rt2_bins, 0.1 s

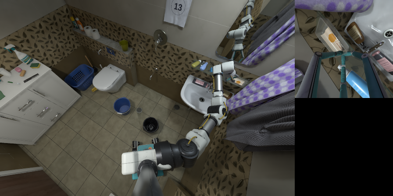R 588 -870 1093, 13 -64 -76, 52 69 -49, 0, tips 0 -9 197, 2 3 199, -5 1 199. Base. Head -7 63. Camera 44 -20 1947, 45 -5 -89, -11 -99 -1

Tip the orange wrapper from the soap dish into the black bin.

0 128 135 134 129 127 128 185 128 128 128 128 128 128 128 128 128 128 128 128 128 128
